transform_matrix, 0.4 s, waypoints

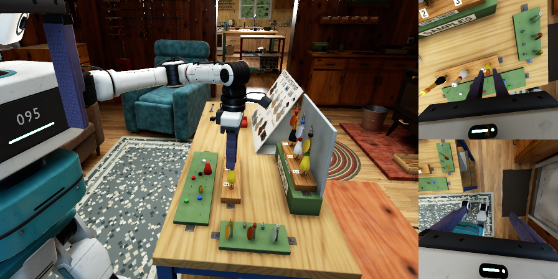R 359 -169 1199, 0 0 -100, 0 -100 0, 128. L 475 320 920, 0 1 -100, 6 -100 -1, 26. Base. Camera 606 -350 1318, -26 86 -43, 96 29 0
right matrix: 1.000 -0.001 0.002 0.359 -0.001 -1.000 0.002 -0.169 0.002 -0.002 -1.000 1.199; gripper: 0.128
left matrix: 0.998 0.063 0.000 0.475 0.063 -0.998 0.006 0.320 0.000 -0.006 -1.000 0.920; gripper: 0.026
base: 0.000 0.000 0.000

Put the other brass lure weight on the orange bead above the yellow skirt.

left matrix: 0.998 0.063 0.003 0.462 0.063 -0.998 0.004 0.319 0.003 -0.004 -1.000 0.920
